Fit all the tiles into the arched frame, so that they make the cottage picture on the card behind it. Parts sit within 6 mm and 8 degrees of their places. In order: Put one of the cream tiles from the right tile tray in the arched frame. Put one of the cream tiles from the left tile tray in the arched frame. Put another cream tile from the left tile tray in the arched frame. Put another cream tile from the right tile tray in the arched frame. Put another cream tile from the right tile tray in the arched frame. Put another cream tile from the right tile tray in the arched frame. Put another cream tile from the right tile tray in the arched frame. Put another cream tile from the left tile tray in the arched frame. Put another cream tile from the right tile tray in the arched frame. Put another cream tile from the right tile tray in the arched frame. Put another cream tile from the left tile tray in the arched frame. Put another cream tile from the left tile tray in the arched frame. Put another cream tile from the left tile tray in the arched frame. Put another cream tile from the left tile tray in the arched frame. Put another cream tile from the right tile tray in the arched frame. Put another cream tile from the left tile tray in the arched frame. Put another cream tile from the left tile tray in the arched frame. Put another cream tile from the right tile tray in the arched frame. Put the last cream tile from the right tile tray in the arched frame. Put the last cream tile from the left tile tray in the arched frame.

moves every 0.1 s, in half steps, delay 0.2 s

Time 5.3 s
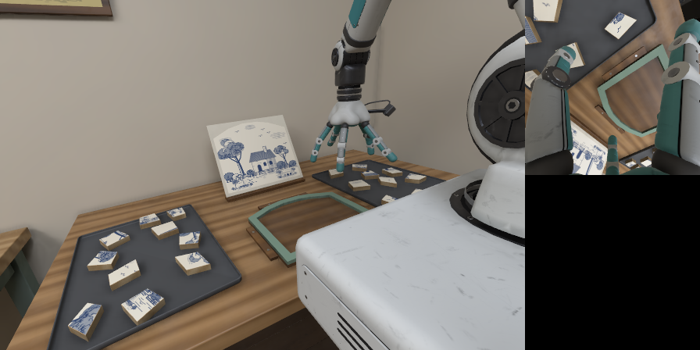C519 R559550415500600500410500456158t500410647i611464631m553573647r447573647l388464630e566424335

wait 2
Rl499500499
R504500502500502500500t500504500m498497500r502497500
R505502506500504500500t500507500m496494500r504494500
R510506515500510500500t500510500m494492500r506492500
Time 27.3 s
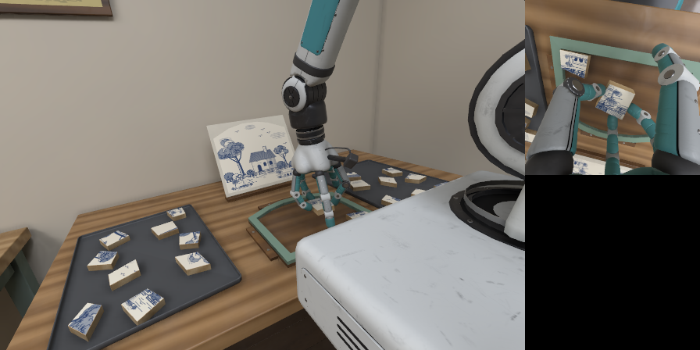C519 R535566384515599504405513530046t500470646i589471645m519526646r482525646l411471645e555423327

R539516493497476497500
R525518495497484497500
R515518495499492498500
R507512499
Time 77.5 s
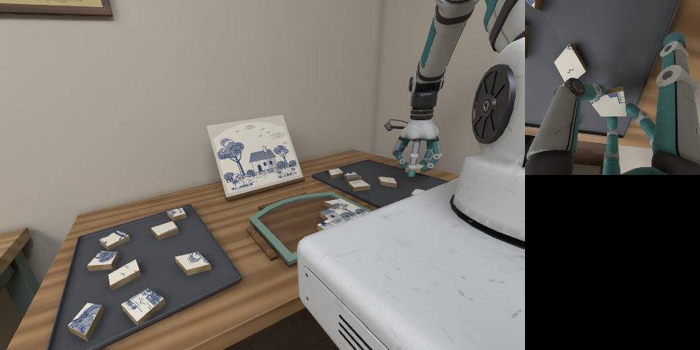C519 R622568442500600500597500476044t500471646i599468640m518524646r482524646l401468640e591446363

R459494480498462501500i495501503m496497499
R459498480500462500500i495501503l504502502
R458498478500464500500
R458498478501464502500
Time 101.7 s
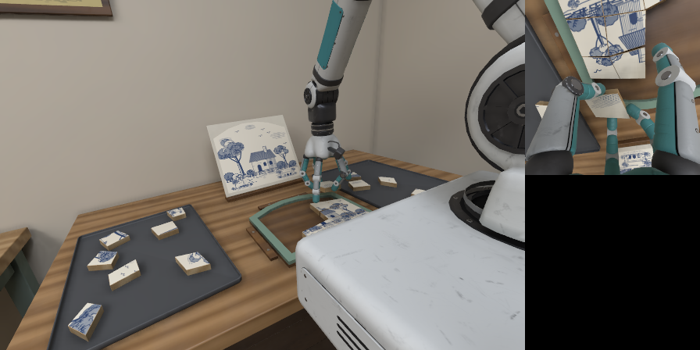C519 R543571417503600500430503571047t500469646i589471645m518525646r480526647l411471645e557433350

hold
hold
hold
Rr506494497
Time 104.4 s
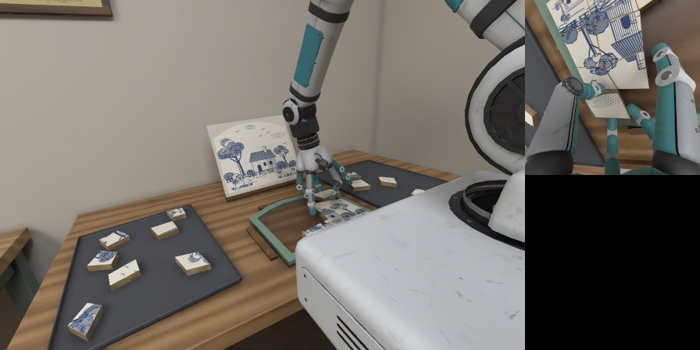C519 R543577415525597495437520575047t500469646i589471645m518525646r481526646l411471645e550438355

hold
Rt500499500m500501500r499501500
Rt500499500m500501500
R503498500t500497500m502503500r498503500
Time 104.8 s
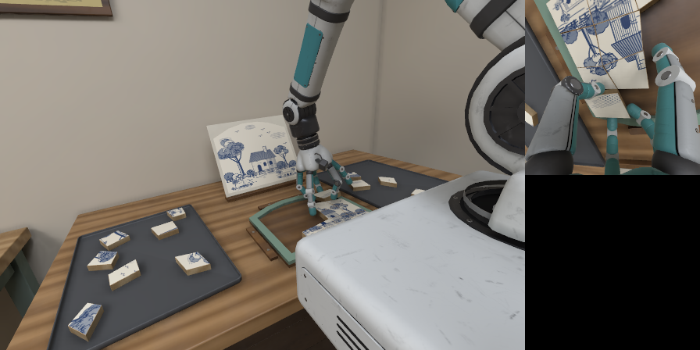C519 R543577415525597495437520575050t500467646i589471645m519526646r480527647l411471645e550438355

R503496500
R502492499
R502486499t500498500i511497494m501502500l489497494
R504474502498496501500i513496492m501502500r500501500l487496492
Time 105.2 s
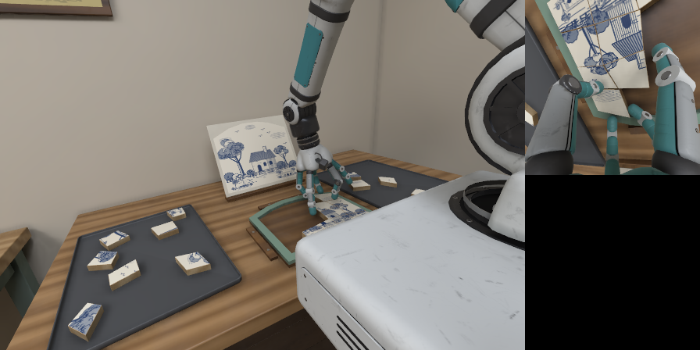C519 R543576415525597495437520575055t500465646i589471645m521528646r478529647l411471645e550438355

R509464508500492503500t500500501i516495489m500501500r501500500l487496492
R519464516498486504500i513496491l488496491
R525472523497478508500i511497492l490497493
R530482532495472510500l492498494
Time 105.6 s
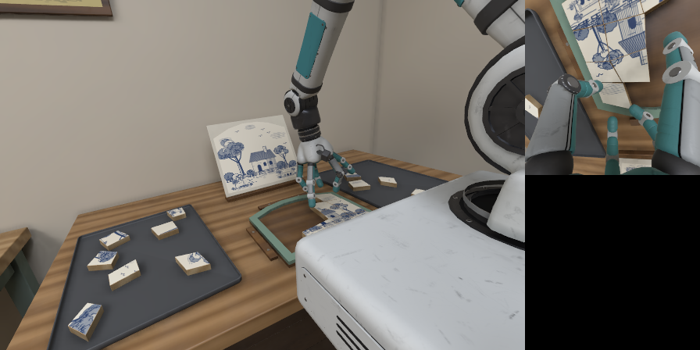C519 R544570417523597496434519572058t500463647i603466637m521530646r478530647l398467637e551436353

R534488537496468511500i503499497l495499496
R534494537496468511500l498499498
R536496535496468511500
R536498535499466511500i503499497
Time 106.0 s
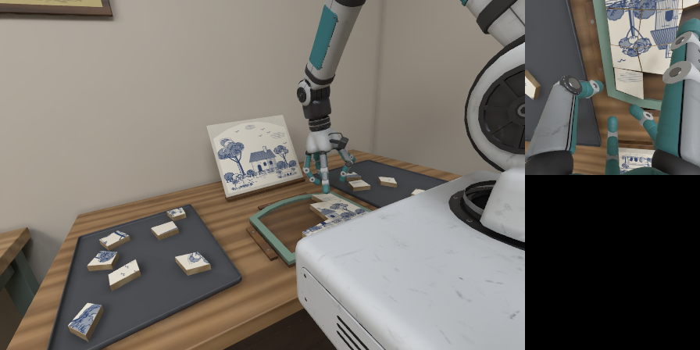C519 R550567424517599497418515556057t500464647i611464631m521530646r479530647l388464630e556435353

R534500537499466511500
R534498537499468511500
R535498538501468510500i502499498
R536498535501466510500
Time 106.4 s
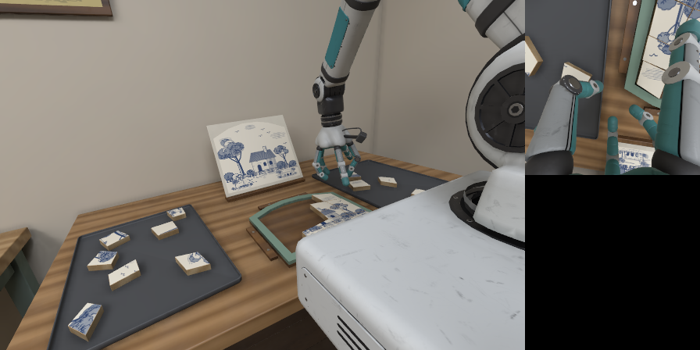C519 R557567432509600498406509533057t500464647i612464630m521530646r479530647l388464630e561437357

R536498535501466510500
R534498537501466507500
R534498537501466504500
R534502537501466502500
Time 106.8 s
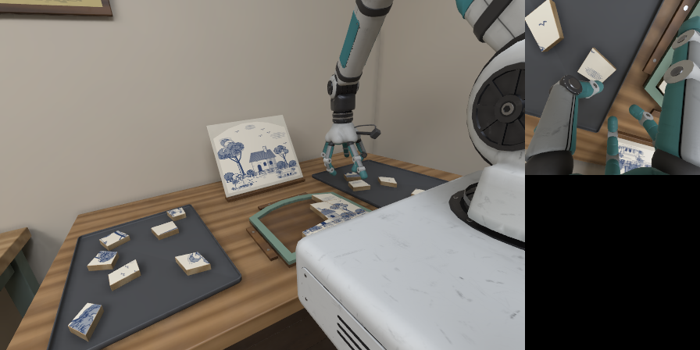C519 R565567441501600499400501508057t500464647i613463629m521530646r479530647l388464630e566440361

R534504540503464500500
R535508538502464499500
R534512537500466500500
R527516532500472500500
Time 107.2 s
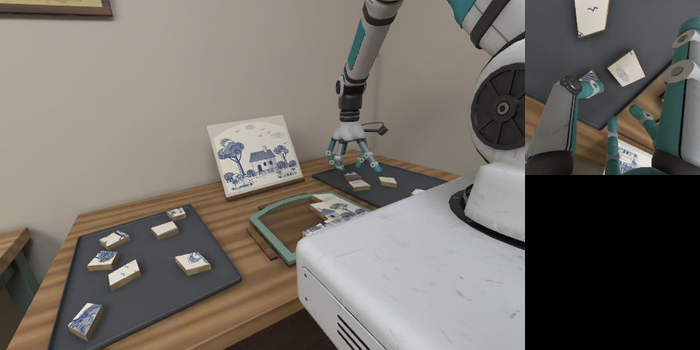C519 R572568450500600500402500481057t500464647i613463629m521530646r479530647l388464630e570445366

R524518525502478499500
R516516515503484500500
R509514508501490502500
R504506505500496500500
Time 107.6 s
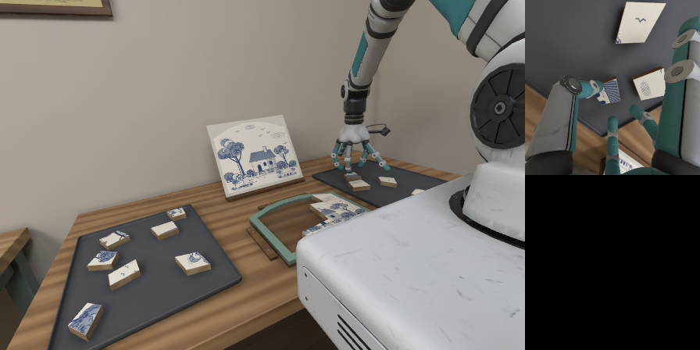C519 R578572457500600500408500461057t500464647i613463629m521530646r479530647l388464630e572452372

hold
hold
hold
R500498497
hold
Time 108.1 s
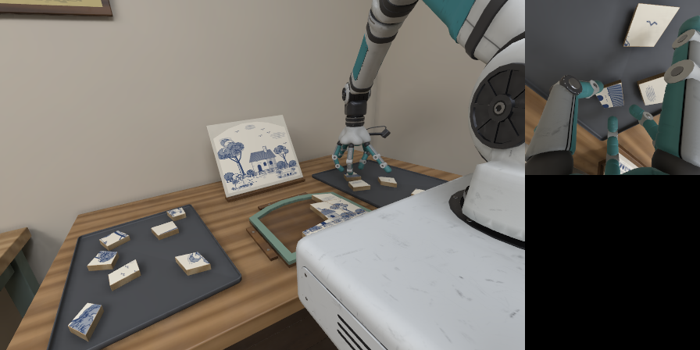C519 R578573458500600500409500459057t500464647i613463629m521530646r479530647l388464630e573454373

R499498496
hold
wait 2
R498510501500498500500
R497522503
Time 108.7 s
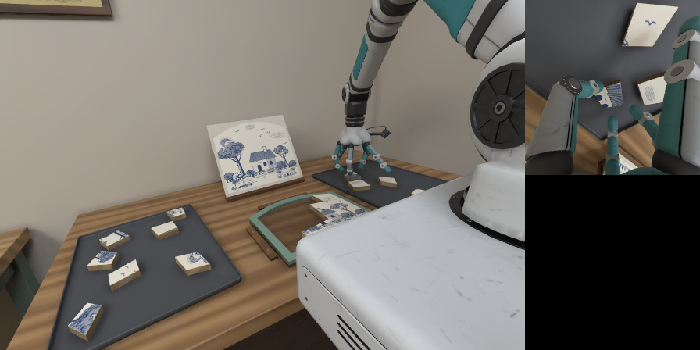C519 R578573457500600500409500459057t500464647i613463629m521530646r479530647l388464630e573453373

R498526501
R500520500t500503499m500499500r501498500
R500514497t500506499m498496500r503496500
R500506497m496493500r503496500
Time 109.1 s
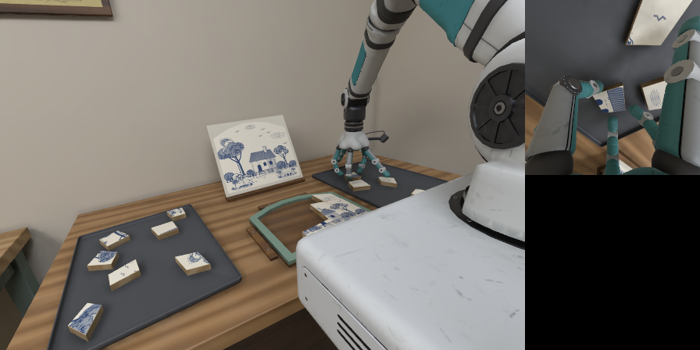C519 R578578458500600499409500458057t500464647i613463629m521530646r479530647l388464630e573456375

Rt500504500m498497500r503496500
Rt500504500m497497500r503496500
Rt500501500m499499500r501499500
Rt500503498i498501502m498497498r502497498l501500501
Rt500505497i494502505m497496498r503495497l505502504
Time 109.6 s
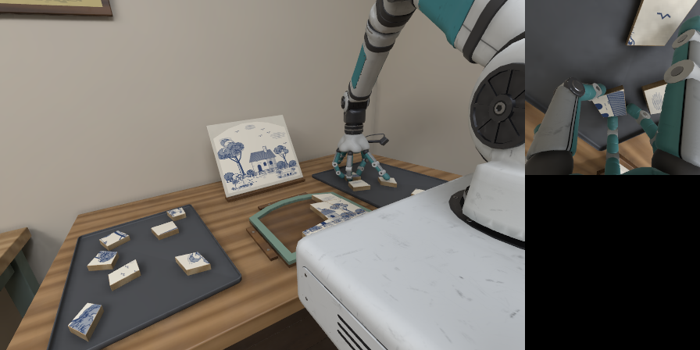C519 R578580458500600500409500458045t500470646i613463629m518525646r482525647l388464630e573457376

R500492500t500505498i493502506l507503506
R500484500t500505498i494502505l506502505
R500468497502502499500i494502505l506502505
R498456494502506499500i494502505l506502505
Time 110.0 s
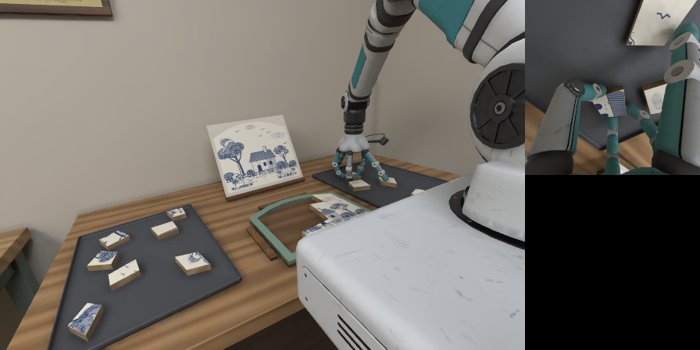C519 R578579458500600500409500458043t500471646i608465633m518524646r482524646l393465634e573457376

R491452484500514500500i494502504l506502504
R485456476498522501500i495502503l503501502
R481466472500530500500
R478480469500534500500i495502503l503501502
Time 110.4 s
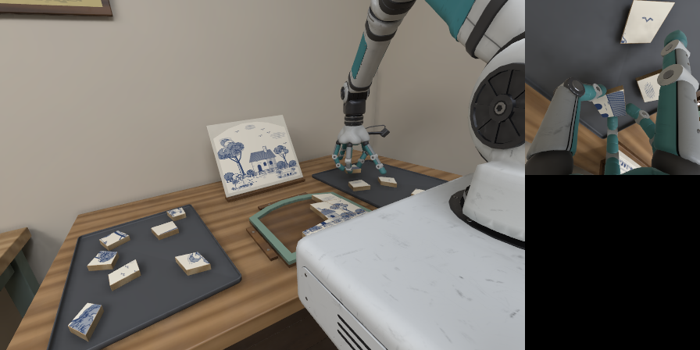C519 R577571457500600500407500463043t500471646i601467639m518524646r482524646l400467640e572452372

R479492466500536500500i494502503
R479498466500536500500
R479498466498536501500i496501502
R479498466498536501500i496501502
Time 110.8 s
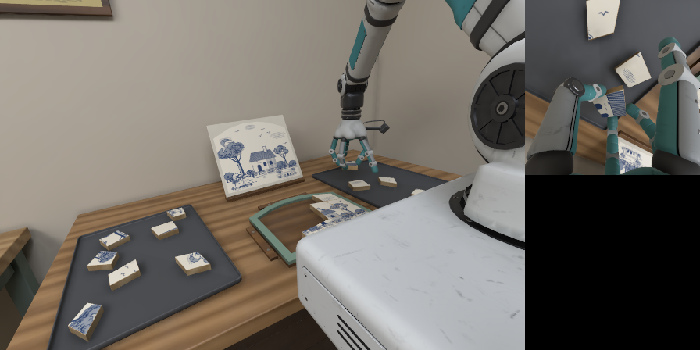C519 R573567450500600500401500487043t500471646i595469642m518524646r482524646l403469642e570446366

R479498466500538500500
R479498466500538500500
R479498466500536500500
R479498466500536500500
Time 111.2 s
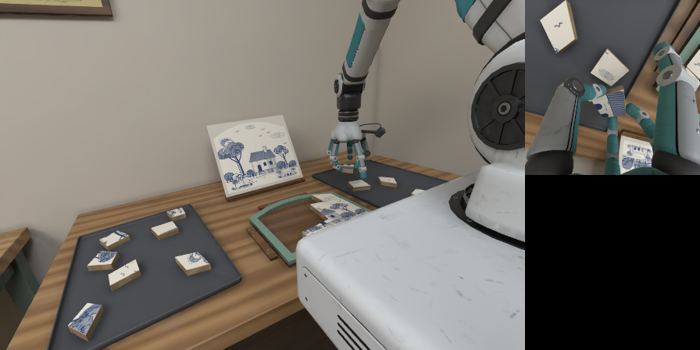C519 R568567443500600500401500516043t500471646i590471645m518524646r482524646l404469642e568442362

R477498467500536500500
R477498467498536501500
R479498466500536500500
R480498464502536499500
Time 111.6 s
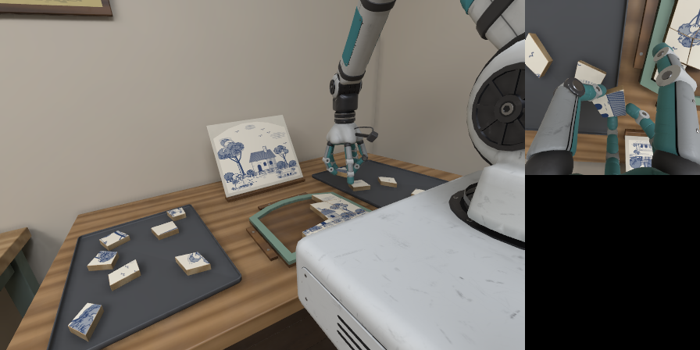C519 R563567436501600500410500543043t500471646i589471645m518524646r482524646l404469642e566438358

R479498466502536499500
R477498467503536497500
R478498469503536497500
R479498466503536497500
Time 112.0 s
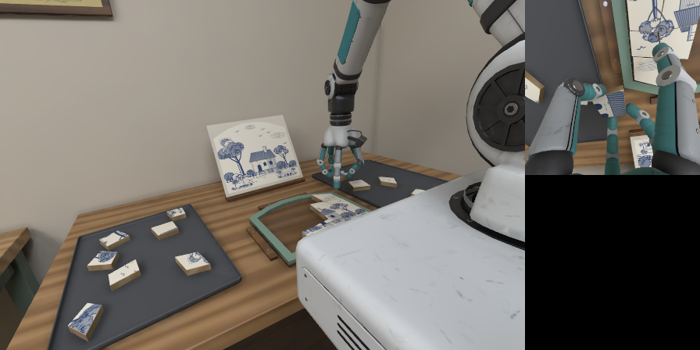C519 R558567428501600501425501566043t500471646i589471645m518524646r482524646l404469642e564435353

R480498467503536497500
R479498466503536497500
R479498466504536499500
R479498466504536499500
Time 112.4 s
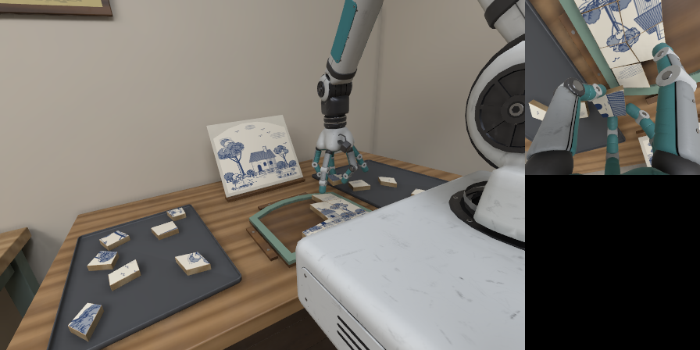C519 R553567421504600503446500584043t500471646i589471645m518524646r482524646l404469642e561432349

R480498467504538499500
R480500467506536498500
R479500466506536498500
R479498466504536499500
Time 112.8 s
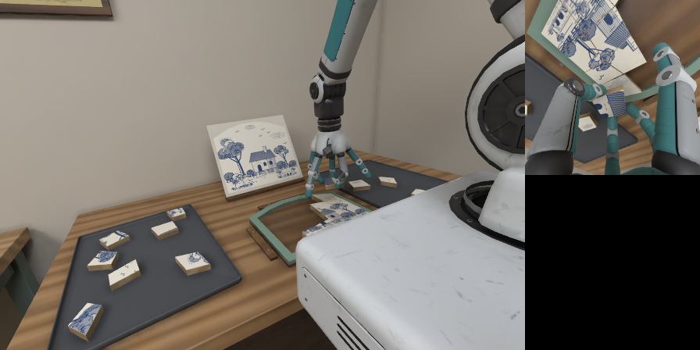C519 R548566414507600505472497596043t500471646i589471645m518524646r482524646l404469642e559429344

R479498466506536500500
R480498467506536500500
R480498467506536500500
R479498466507536499500
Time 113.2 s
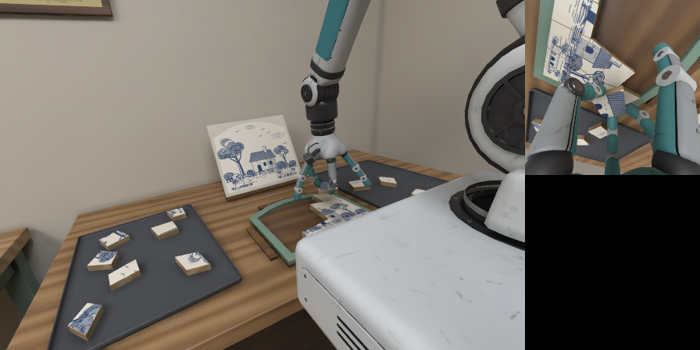C519 R542567406510599507502493600043t500471646i589471645m518524646r482524646l404469642e557427338

R479498466507536499500
R479500466506536500500
R480500467506536500500
R480500467508536501500
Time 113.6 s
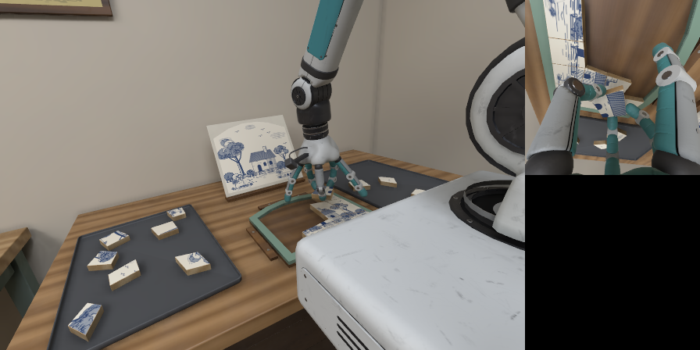C519 R538566400513599509526488596043t500471646i589471645m518524646r482524646l404469642e555426335

R480504467508538501500
R481508466507536502500
R484512472507530502500
R488516476506524500500
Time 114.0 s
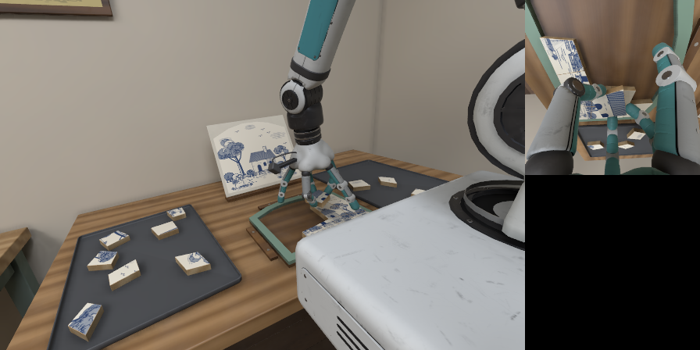C519 R533567393515598511551483584043t500471646i589471645m518524646r482524646l404469642e553425331

R493520485503516500500
R496520493501508502500
R500512497501504502500
hold
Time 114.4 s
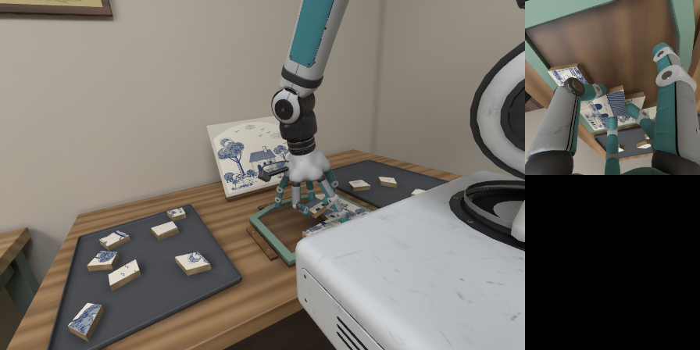C519 R530571388517598512566480572043t500471646i589471645m518524646r482524646l404469642e550426332

hold
hold
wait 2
R506498500
hold
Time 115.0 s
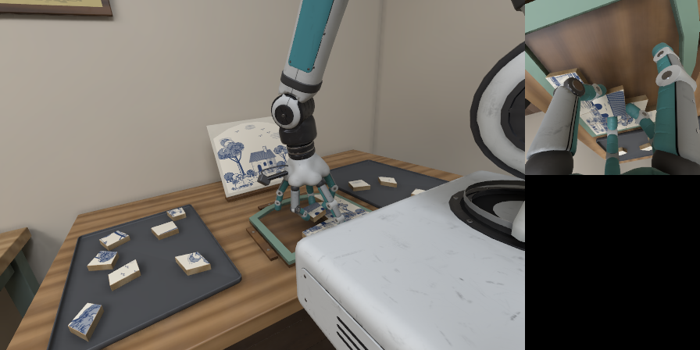C519 R530573388517598512567480571043t500471646i589471645m518524646r482524646l404469642e549426333

hold
hold
R503504500497500503500
R504512502495500504500
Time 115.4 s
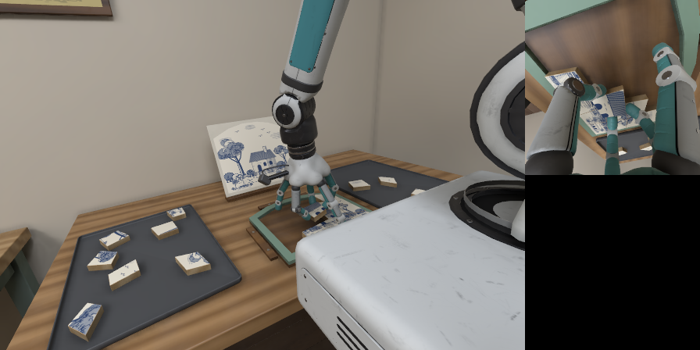C519 R530573388517598512567480571043t500471646i589471645m518524646r482524646l404469642e550426333

R504514502495500504500
R503512500
R502510499500500500500
R502508499
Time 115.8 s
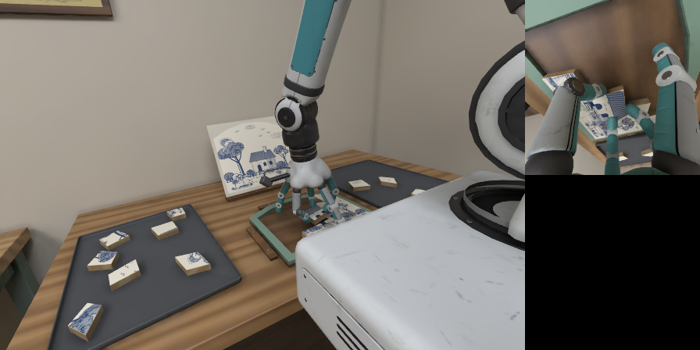C519 R530575388515598509568483571043t500471646i589471645m518524646r482524646l404469642e549427335

R507504496
R512500495
R510498497
hold
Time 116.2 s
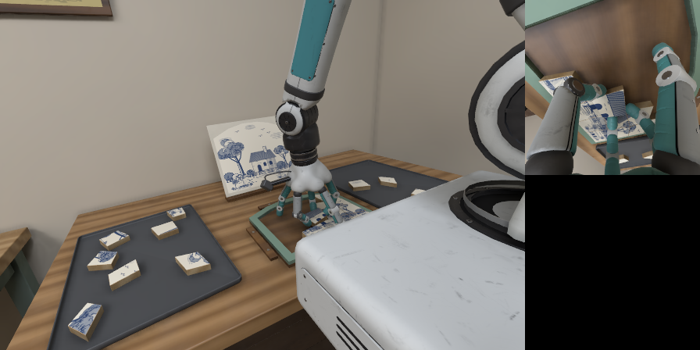C519 R531577388515598509568483571043t500471646i589471645m518524646r482524646l404469642e548428337

hold
Rt500504499m497498499r502496499
Rt500501500m499499500r501499500
Rt500499500m500501500r500501500
Rm500501500
Rt500499500m500501500r499501500
Rm500501500
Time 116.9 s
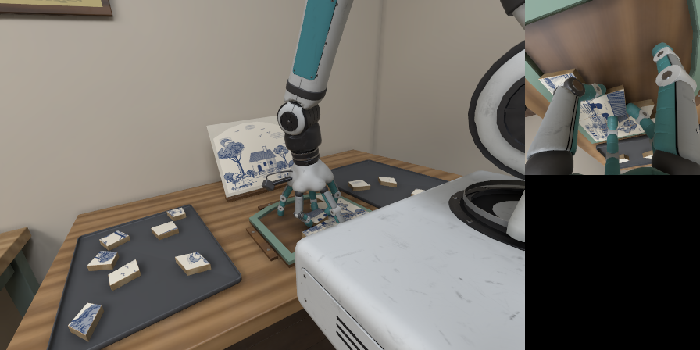C519 R531577387515598509568483571045t500470646i589471645m519524646r482525646l404469642e549428336

Rt500497500m502502500r498502500
R503496500t500496500m502503500r498503500
R503490500t500497500
R502484499i510497495r498502500l493498495
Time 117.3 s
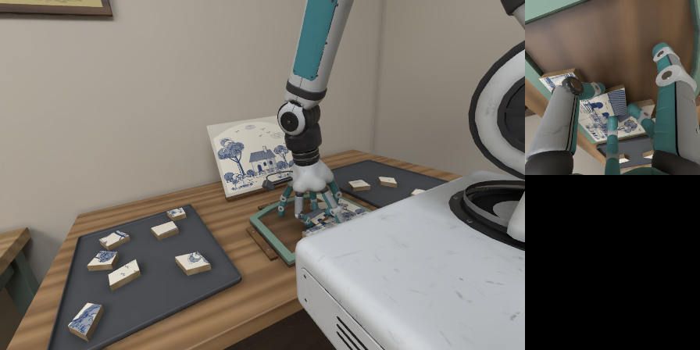C519 R532577387515598509568483571049t500467646i589471645m520526646r481526646l404469642e549428336

R493474498500502500500t500499500i513496492m500501500l489496491
R480464498500504503500t500498500i513496492m501502500r498502500l488496490
R459464498500510503500t500494500i512496491m503505500r497504500l490497492
R435470498500516506500i511496492
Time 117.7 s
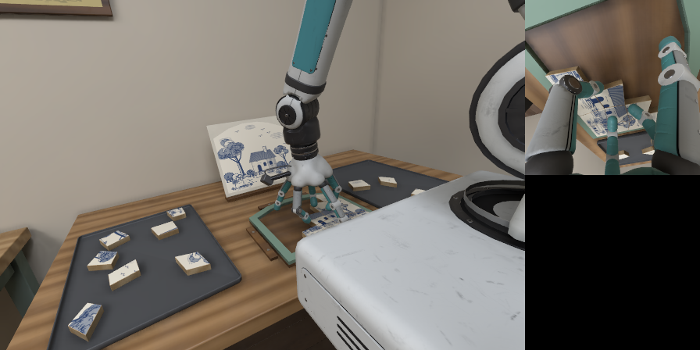C519 R530573387515598509569483571055t500465646i599468640m521528646r479529646l397466637e550427334

R414480498498518507500i508497493l496499497
R401488498498522507500l498499498
R397496499499524508500i503499498
R395498498499522508500
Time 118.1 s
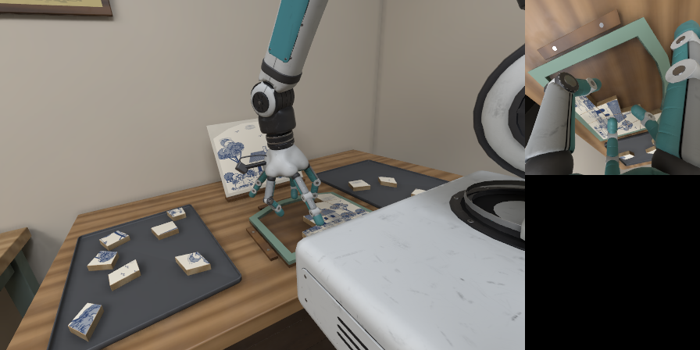C519 R514567387512599507577486562065t500459646i611464631m524533646r476532646l388464630e548426331

R397498496499522508500
R397498496498524510500
R398498498497524508500i501500499
R397498499497524508500
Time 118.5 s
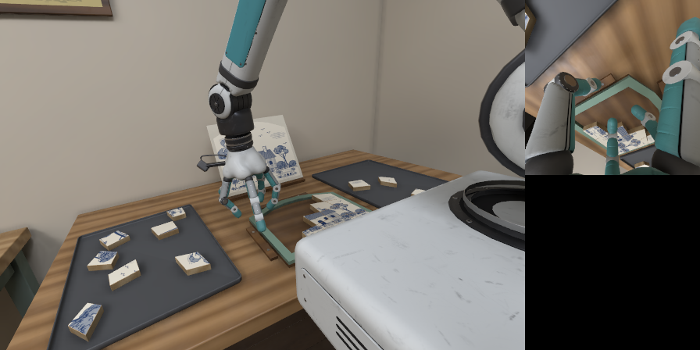C519 R490567386508600505588491547065t500459646i612463630m524533646r476533646l388463629e538430334

R395498498498522510500
R395498498498522507500
R395498498498524507500
R397498496498524507500
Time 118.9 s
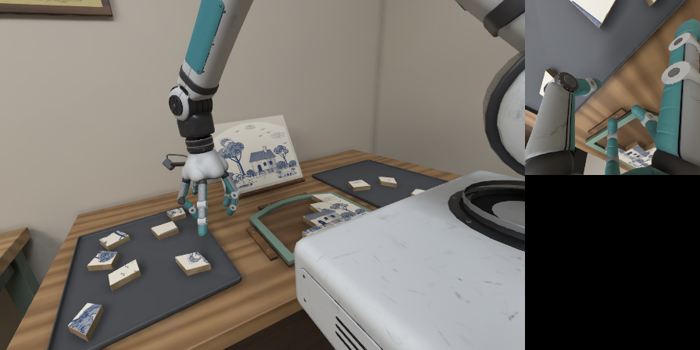C519 R466567386503600501595497531065t500459646i611464631m524533646r476533646l387463629e527437337

R397498496498522504500
R395498498500522503500
R395500498500524503500
R397504496501524502500
